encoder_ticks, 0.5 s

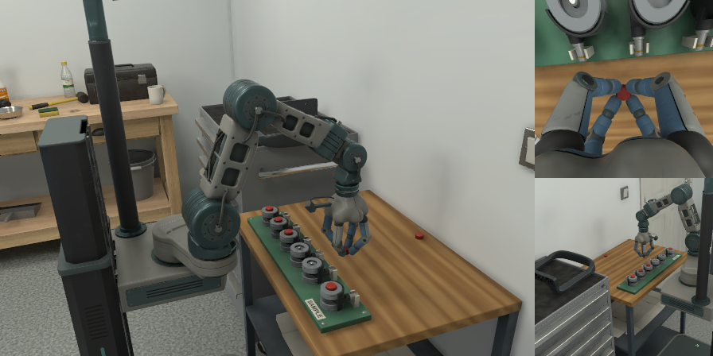R joints 69 -73 16 113 0 51 -37, 470 -135 63, 0 0 -100, 76 65 0, 18, tips 0 -18 156, 18 0 156, 0 18 156, -19 0 156. Torso joints 503. Base. Camera -38 -1086 714, 28 88 -39, 95 -31 -3
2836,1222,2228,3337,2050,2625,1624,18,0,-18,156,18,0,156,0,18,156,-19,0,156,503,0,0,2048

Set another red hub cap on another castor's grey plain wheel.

2872,1080,1993,3516,2048,2684,1731,3,0,-3,148,-6,0,142,0,-7,141,5,0,142,503,0,0,2048
